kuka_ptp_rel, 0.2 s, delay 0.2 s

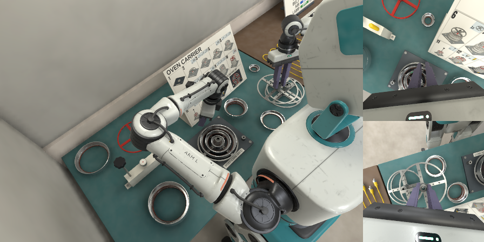R joints 107 65 -102 114 -72 95 -113, 361 -291 138, -18 6 -98, 32 95 0, 24. L joints 107 21 -107 106 93 -82 125, 438 84 105, 15 13 -98, 67 -74 0, 14. Torso joints 385. Base. Camera 31 403 895, 49 -27 -83, -58 -81 -8

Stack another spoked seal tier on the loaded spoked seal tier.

R: PTP_REL {A1 -0.38, A2 -7.41, A3 0.58, A4 0.14, A5 1.20, A6 -2.89, A7 6.89}
R: GRIP(0.8)
L: PTP_REL {A1 -0.04, A2 7.22, A3 -1.14, A4 -0.48, A5 -1.68, A6 1.66, A7 -14.03}
SET_torso({t1 0.9})
